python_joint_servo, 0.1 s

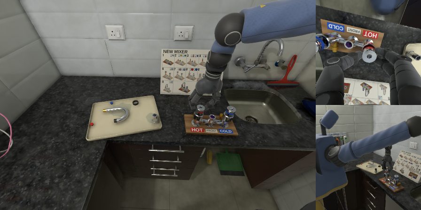R joints 128 50 -126 131 -69 14 77, 587 -276 142, 1 2 -100, 2 100 2, 30, tips 0 -26 176, 15 27 177, -15 26 177. Torso joints 659. Base. Head -6 44. Camera 137 -15 619, 71 -7 -70, -10 -99 0
arm.servo_j([2.239, 0.867, -2.198, 2.281, -1.213, 0.242, 1.348])
arm.gripper.move(0.030)
arm.move_thumb(0.000, -0.026, 0.176)
arm.move_index(0.015, 0.027, 0.177)
arm.move_middle(-0.015, 0.026, 0.177)
torso.move(0.659)
base.move(0.000, 0.000, 0.000)
head.move(-0.102, 0.766)

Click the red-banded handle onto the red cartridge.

arm.servo_j([2.225, 0.863, -2.212, 2.280, -1.198, 0.224, 1.348])
arm.gripper.move(0.015)
arm.move_thumb(0.000, 0.006, 0.161)
arm.move_index(0.015, -0.002, 0.167)
arm.move_middle(-0.015, -0.002, 0.167)
head.move(-0.100, 0.766)
